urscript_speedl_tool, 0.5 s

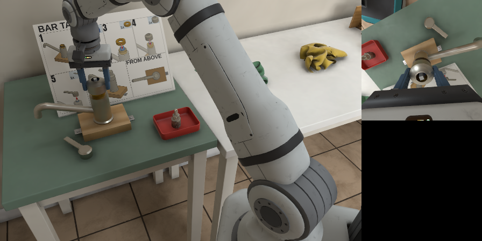R -249 529 773, 0 100 0, -100 0 -7, 55. Base. Camera 687, 0 65 76, 100 0 0

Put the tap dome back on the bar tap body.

speedl(in_tool([0.000, 0.001, 0.034, 0.00, 0.00, 0.00]), a=5)
rq_move(85)
set_base([0.000, 0.000, 0.000])
